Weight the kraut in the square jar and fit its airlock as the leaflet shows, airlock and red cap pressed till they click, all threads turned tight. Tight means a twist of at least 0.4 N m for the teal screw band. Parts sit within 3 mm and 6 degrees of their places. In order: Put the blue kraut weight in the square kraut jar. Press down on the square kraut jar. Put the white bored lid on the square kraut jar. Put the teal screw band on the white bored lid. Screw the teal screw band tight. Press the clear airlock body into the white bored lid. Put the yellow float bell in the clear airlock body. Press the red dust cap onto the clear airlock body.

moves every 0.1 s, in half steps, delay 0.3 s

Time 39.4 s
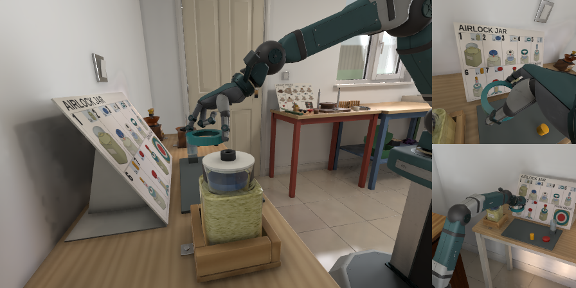C517 R498523362474585454412500548061t515494625i516596626m506544564e623460386

R524464402500484500500
R526476399500484500500
R522500412500486500500
R516528429500490500500
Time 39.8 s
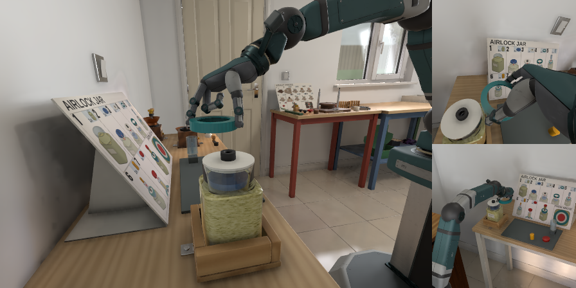C517 R503512342480585451407500537062t516494625i516596626m506545563e627458380

R512540454498494500500
R507538477
R503524493
R502510498500500500500
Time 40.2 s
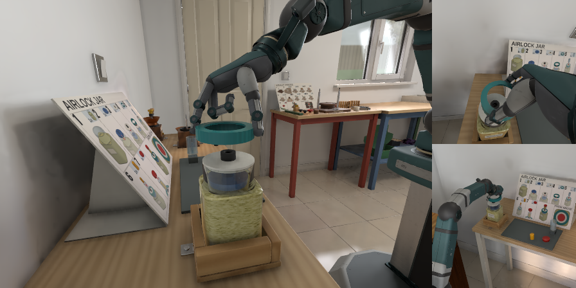C517 R507516324485585449404500528062t516494625i516596626m506545563e627460374

hold
hold
R500512502
R500524502502500498500
